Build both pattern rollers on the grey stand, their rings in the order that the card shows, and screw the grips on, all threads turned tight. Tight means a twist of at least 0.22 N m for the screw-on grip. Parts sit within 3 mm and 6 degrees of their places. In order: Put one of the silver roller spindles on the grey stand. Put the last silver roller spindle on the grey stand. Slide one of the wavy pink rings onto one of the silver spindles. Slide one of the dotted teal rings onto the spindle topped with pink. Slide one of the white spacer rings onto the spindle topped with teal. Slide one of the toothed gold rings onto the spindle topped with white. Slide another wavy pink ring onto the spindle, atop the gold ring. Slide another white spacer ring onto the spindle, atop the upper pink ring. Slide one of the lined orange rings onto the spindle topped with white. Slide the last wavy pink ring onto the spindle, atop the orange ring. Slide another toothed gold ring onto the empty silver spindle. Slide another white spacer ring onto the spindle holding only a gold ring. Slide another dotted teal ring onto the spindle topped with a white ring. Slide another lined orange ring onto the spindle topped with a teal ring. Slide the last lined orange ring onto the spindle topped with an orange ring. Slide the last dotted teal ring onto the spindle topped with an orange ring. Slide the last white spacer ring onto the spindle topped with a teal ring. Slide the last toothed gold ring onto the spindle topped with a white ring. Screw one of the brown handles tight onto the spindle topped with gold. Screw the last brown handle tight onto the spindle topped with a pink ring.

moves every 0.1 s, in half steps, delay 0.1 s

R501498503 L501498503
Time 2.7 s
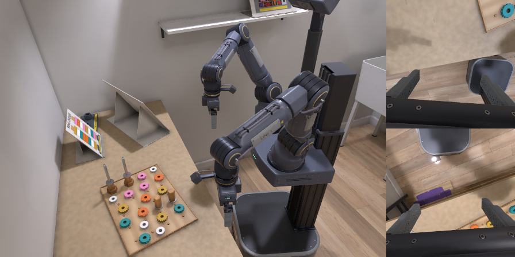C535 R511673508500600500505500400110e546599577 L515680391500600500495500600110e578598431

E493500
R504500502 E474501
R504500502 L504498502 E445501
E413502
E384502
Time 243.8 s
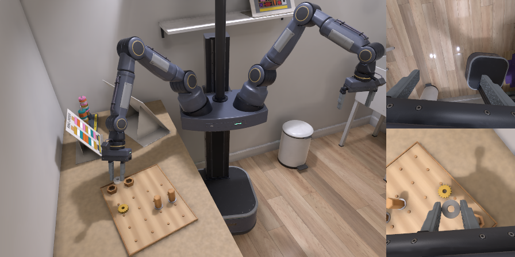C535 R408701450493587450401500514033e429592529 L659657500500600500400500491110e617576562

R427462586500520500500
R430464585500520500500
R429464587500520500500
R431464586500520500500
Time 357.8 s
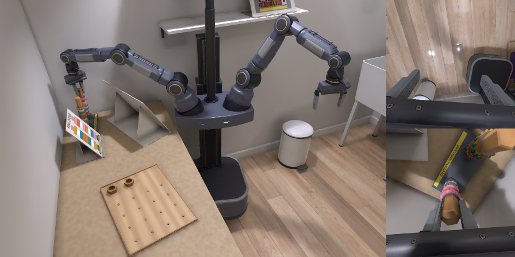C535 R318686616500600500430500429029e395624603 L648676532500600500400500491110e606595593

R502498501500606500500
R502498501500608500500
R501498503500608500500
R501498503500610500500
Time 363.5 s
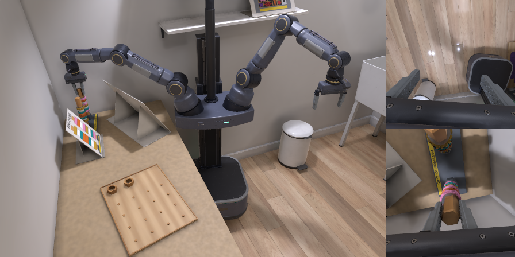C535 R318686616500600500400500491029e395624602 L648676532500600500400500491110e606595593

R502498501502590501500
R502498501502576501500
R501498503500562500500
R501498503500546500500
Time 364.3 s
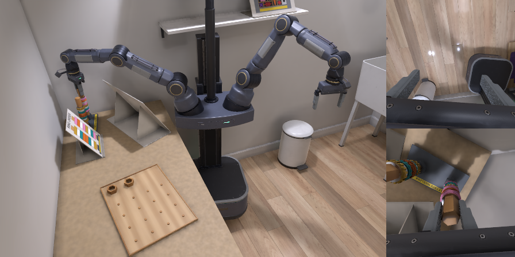C535 R318686616500600500426500567029e395625599 L648676532500600500400500491110e606595593

R502498501500524500500
R502498501500548500500
R502498501500552500500
R501498503500546500500
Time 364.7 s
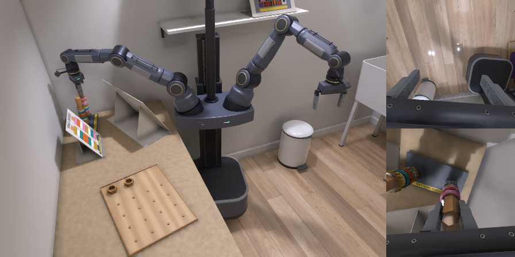C535 R318686616500600500441500581028e394625599 L648676532500600500400500491110e606595593

R501498503500534500500
R502498501500524500500
R502498501500514500500
hold
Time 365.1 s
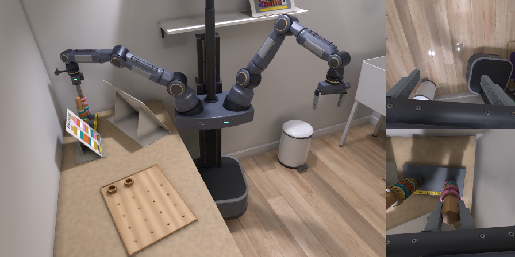C535 R318686616500600500461500592025e394625598 L648676532500600500400500491110e606595593

hold
R502498501500500500513
R502496501500492500500
R502496501500460500500e502496510
R502496501500426500500
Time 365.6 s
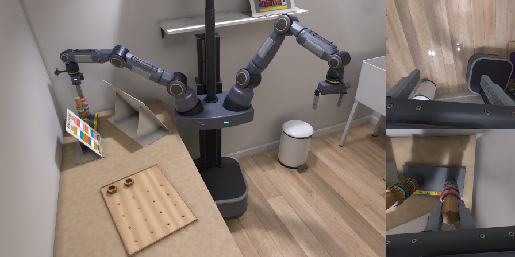C535 R318686616500600500458500591025e394625598 L648676532500600500400500491110e606595593

R504496502500408500500
R502500501500404500500
R502500501500404500500
R502500501500412500500
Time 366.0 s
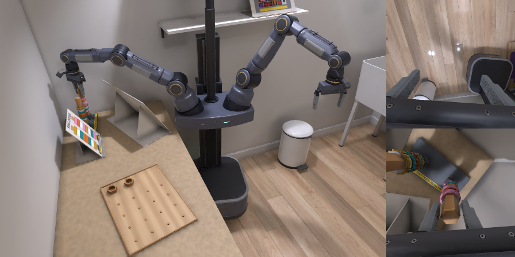C535 R318686616500600500411500546038e395624600 L648676532500600500400500491110e606594593

R502498501500442500500
hold
hold
R502498501500500500462
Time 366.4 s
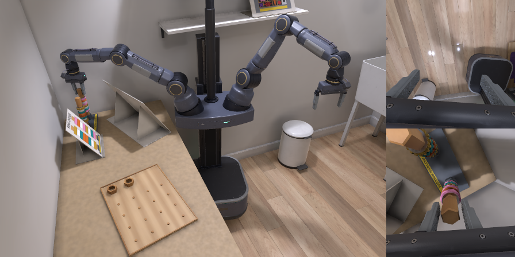C535 R318686616500600500401500513038e395624601 L648676532500600500400500491110e606594593

hold
hold
hold
hold
hold
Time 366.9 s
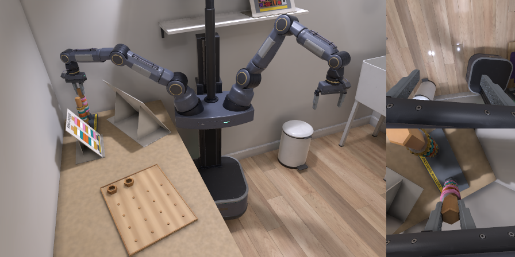C535 R318686616500600500401500513025e395624601 L648676532500600500400500491110e606594593

R501500503500506500500
R501500503500528500500
R502500501500550500500
R502500501500556500500
R502500501500550500500
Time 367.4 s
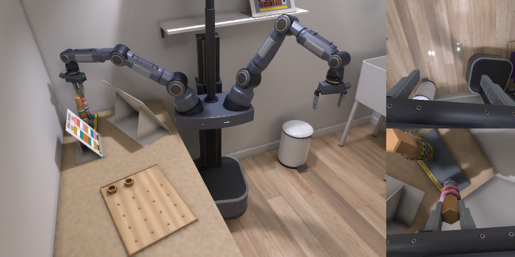C535 R318686616500600500405500530025e395624601 L648676532500600500400500491110e606594593

R502500501500538500500
R502500501500528500500
R501500503500518500500
hold
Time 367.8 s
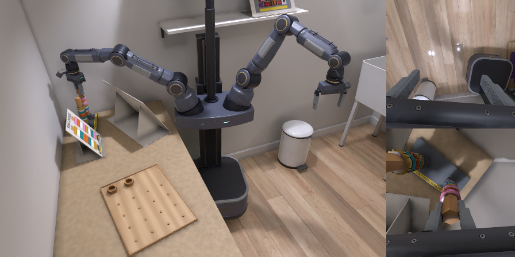C535 R318686616500600500417500555025e395624600 L648676532500600500400500491110e606594593

hold
R502500501500512500500
R502500501500522500500
R502500501500522500500
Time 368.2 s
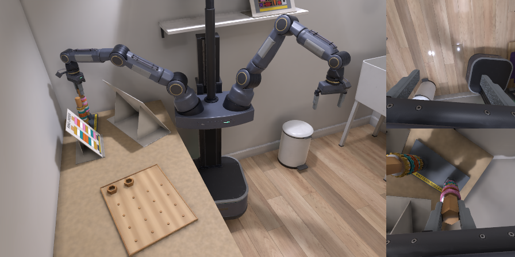C535 R318686616500600500420500559025e395624600 L648676532500600500400500491110e606594593

R502500501500520500500
R501500503500516500500
R501500503500514500500
hold
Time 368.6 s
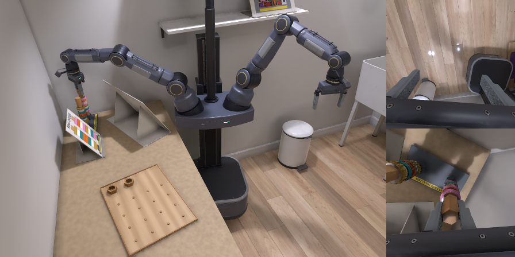C535 R318686616500600500427500569025e395624599 L648676532500600500400500491110e606594593

hold
R500500500500492500500
R500500500500480500518
R500500500500482500500
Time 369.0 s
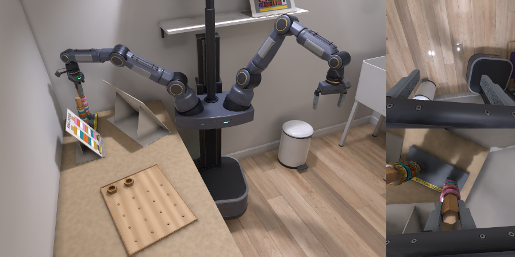C535 R318686616500600500428500569026e395624600 L648676532500600500400500491110e606594593

hold
hold
R502498501
hold
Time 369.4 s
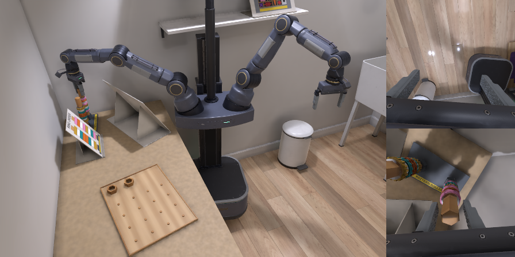C535 R318686616500600500422500563044e394624600 L648676532500600500400500491110e606594593

R502496501
R502488501
R501474503
R501454503
R504436502500500500526
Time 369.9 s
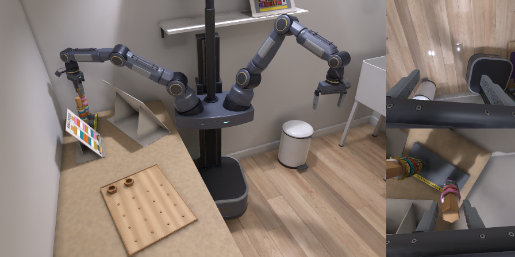C535 R318684616500600500422500563044e395624600 L648676532500600500400500491110e606594593

R516428500
R533432497
R557444494
R577462491
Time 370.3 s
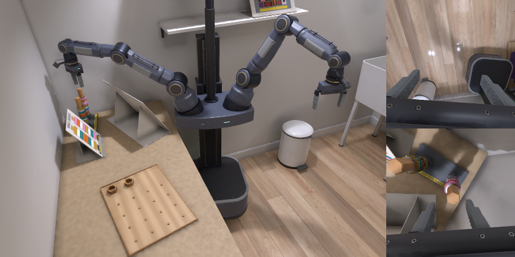C535 R321670615500600500422500563060e397620600 L648676532500600500400500491110e606594593

R590472489
R590476489
R582480492
R574482492
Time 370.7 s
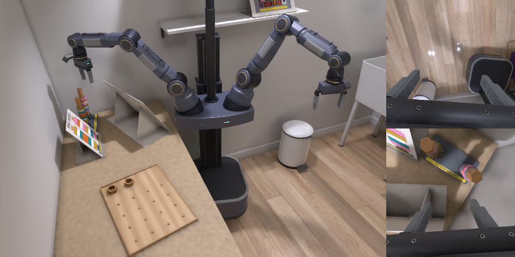C535 R338664613500600500422500563070e414602595 L648676532500600500400500491110e606594593

R555486495
R533492497
R514496499
R504498500
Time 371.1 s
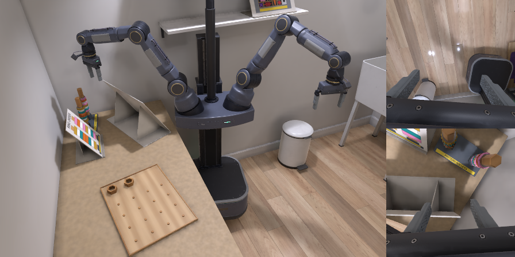C535 R350661612500600500422500563070e426594594 L648676532500600500400500491110e606594593

hold
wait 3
R499500502
hold
hold
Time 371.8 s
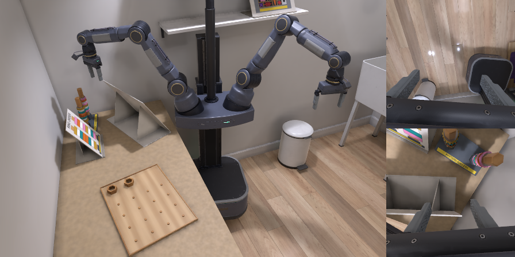C535 R351661612500600500422500563070e426594594 L648676532500600500400500491110e606594593

hold
hold
hold
hold
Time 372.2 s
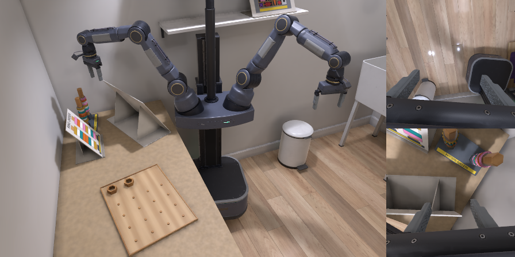C535 R350661612500600500422500563070e426594594 L648676532500600500400500491110e606594593

hold
hold
hold
hold
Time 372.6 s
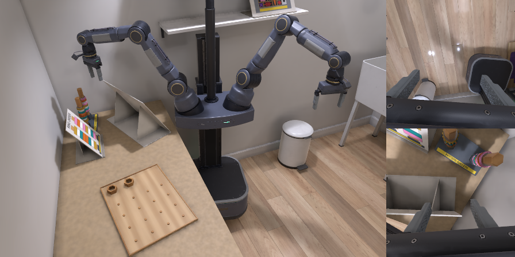C535 R350661612500600500422500563070e426594594 L648676532500600500400500491110e606594593

done
